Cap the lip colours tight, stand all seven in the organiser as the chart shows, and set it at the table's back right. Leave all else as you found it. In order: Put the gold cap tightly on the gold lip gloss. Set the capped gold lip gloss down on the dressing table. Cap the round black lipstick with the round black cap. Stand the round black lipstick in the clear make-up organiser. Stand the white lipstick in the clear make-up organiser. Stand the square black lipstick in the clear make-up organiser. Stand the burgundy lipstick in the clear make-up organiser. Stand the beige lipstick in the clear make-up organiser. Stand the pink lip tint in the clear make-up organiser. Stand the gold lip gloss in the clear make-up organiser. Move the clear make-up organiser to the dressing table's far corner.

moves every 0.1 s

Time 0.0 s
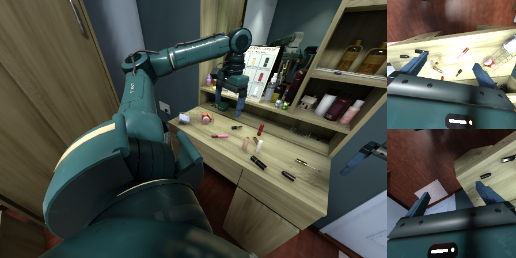C537 R599570285500600500456500590110e599525211 L532559364500600500455500589110e460524355 E563536

hold
E492501
E470502
E438504
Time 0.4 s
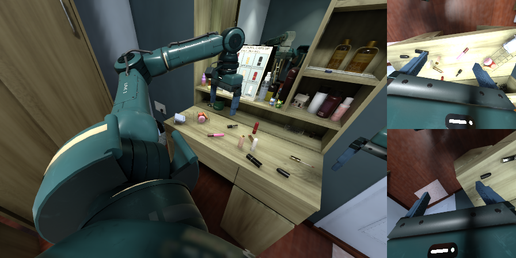C537 R596570291500600500450500587110e600525217 L523559366500600500449500586110e452524352 E560536

E405507
E376509
E357511
E348511
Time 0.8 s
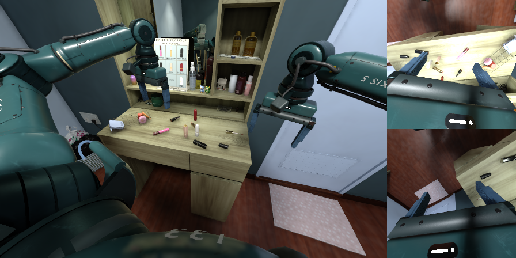C539 R552569331500600500414500551110e593524268 L452558360500600500413500550110e397523313 E530539

E352511
E367510
E393508
E427505
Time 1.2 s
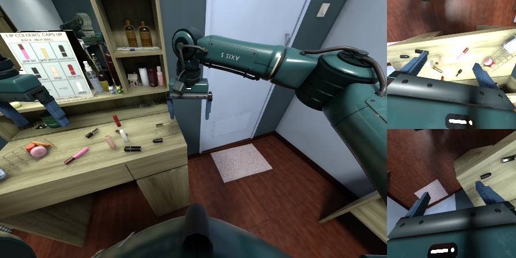C541 R491568344500600500400500498110e559523312 L391558316500600500400500497110e368522247 E499541

hold
hold
hold
hold
hold
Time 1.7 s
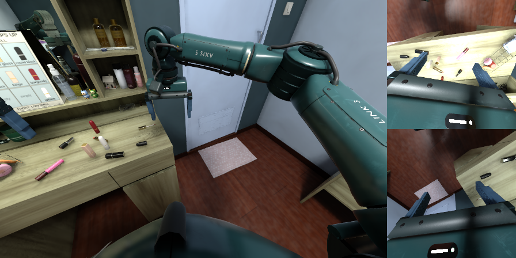C542 R481568342500600500401500489110e551523317 L383557306500600500401500488110e367522235 E493541

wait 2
B500501501
B502504503
B504509507
B506514511
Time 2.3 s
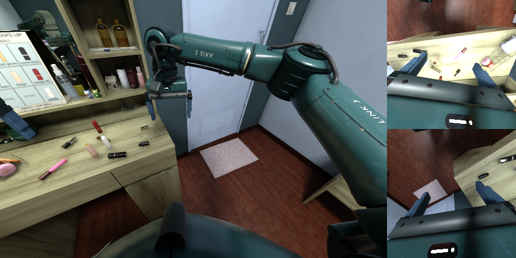C542 R481568342500600500401500489110e552523316 L383557306500600500401500488110e368522235 E493541

B508519515
B509523518
B511526521
B512529524
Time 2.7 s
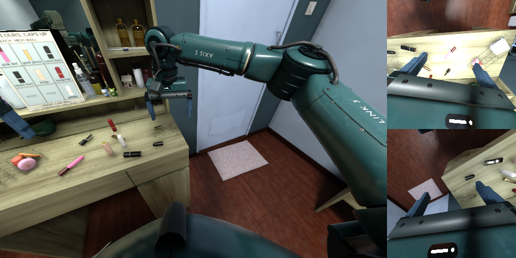C542 R481568342500600500401500489110e553523316 L383557306500600500401500488110e369522236 E493541

B513533527
B514535528
B515537529
B516538530
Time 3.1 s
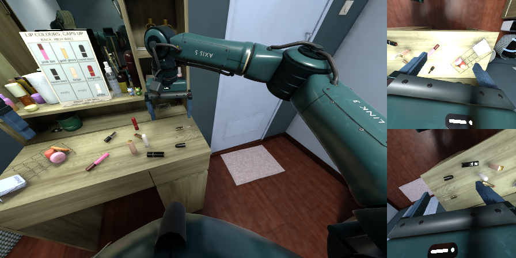C542 R481568342500600500401500489110e554523316 L383557306500600500401500488110e369522236 E493541

B516539531
B515539532
B515538531
B515537530
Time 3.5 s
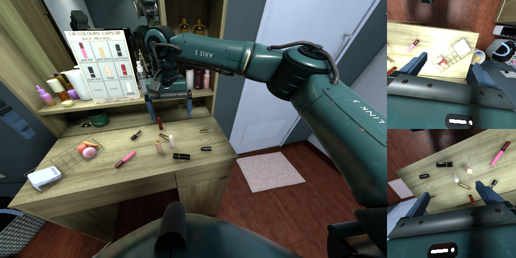C542 R481568342500600500401500489110e554523316 L383557306500600500401500488110e370522236 E493541

B514535528
B513532526
B512529523
B511526521
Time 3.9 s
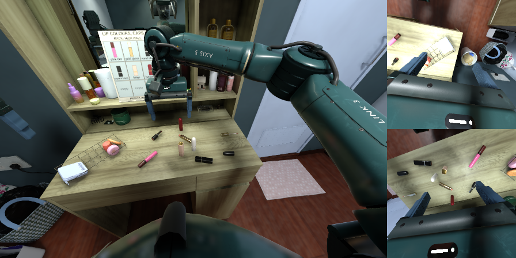C542 R481568342500600500401500489110e553523316 L383557306500600500401500488110e369522236 E493541

B509523518
B508518515
B506513511
B504508507
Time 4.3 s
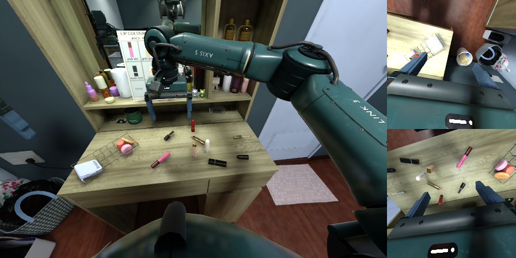C542 R481568342500600500401500489110e552523316 L383558306500600500401500488110e368522235 E493541

B501504503
hold
hold
hold
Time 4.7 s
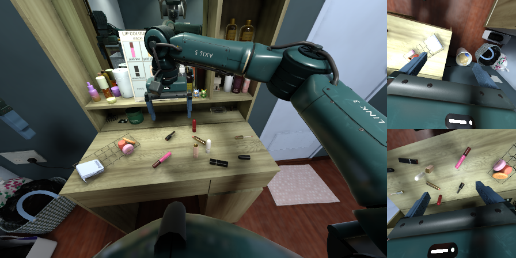C542 R481568342500600500401500489110e551523317 L383557306500600500401500488110e367522235 E493541

hold
hold
R507503502500505500460 L509503504500505500460
R516506504500510500460 L520507509500512500460
R524509506500515500460 L535511515500519500460
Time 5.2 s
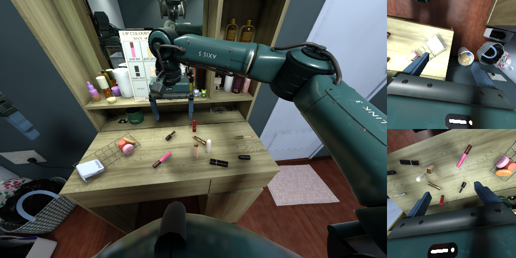C542 R484569343500600500400500496099e554524317 L387559308500600500400500496097e368521237 E493541

R529511507500518500460 L546514519500525500460
R533514508500521500460 L552517523500529500460
R536515509500523500460 L554518524500531500460
R538515509499525500466 L555518524500532499468
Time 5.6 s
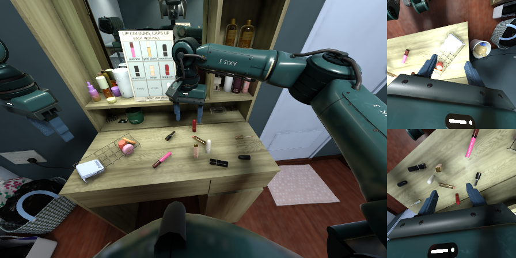C542 R497574346500600501403500526063e566526317 L408566317499600500406499535061e373514251 E493541

R539515509499525500500 L555518524501532499500
R539515510500525500500 L555518524501531499500
R538515510500525500500 L555518524500531499500
R538515509500525500500 L555517524500531499500e533497543
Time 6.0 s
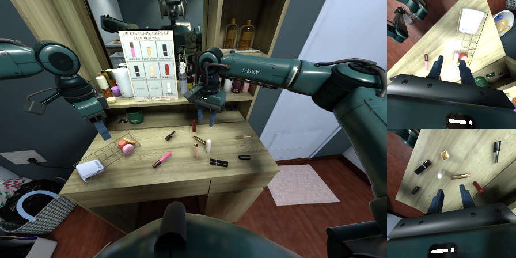C542 R514581351500600500419500559038e580530314 L431573327500600499432500573038e383512270 E493541

R538515509500525500500 L555517525501531499500e536500542
R539514510500525500500 L555517525501531500500e538505540
R539515510500524500500 L555518525501532500500e541509538
R539515510500524499500 L555518525501532499500e544513536
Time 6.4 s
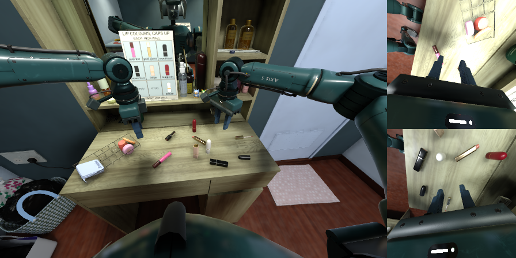C542 R528586354499600500442499582038e591533310 L451580336500600499466500594038e400514287 E493541

R538515509500525499500 L554518525501531499500e546514532
R537515510500525500500 L554518525501531500500e549517529
R536516509500523500500 L555517525501531500500e552519525
R531516508500520500500 L555517525501531500500e555521521
